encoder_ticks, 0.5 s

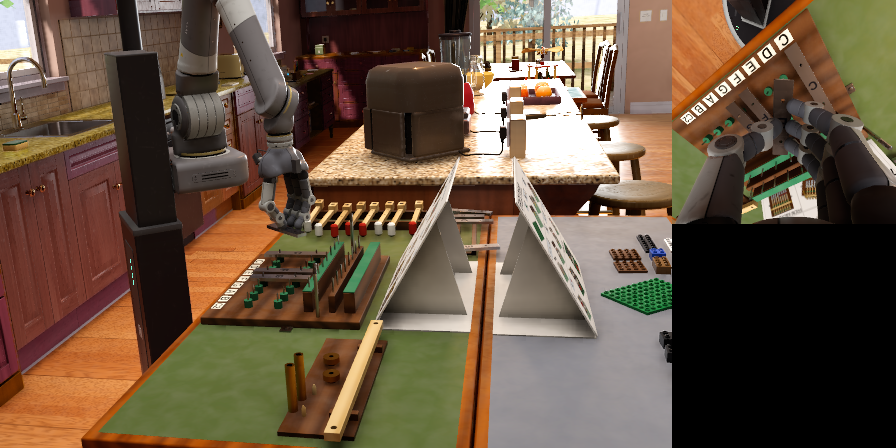R joints 81 12 7 137 -11 36 -97, 159 -342 149, 1 0 -100, 96 27 1, 3, tips 0 -14 176, 30 12 178, 0 12 178, -30 12 179. Torso joints 788. Base. Camera -430 -1982 627, 38 88 -27, 91 -41 -6
2971,2189,2131,3605,1918,2456,948,3,0,-14,176,30,12,178,0,12,178,-30,12,179,788,0,0,2048

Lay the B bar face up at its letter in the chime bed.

3118,2284,2169,3493,1852,2481,635,1,0,1,169,30,4,175,0,5,175,-30,4,176,788,0,0,2048
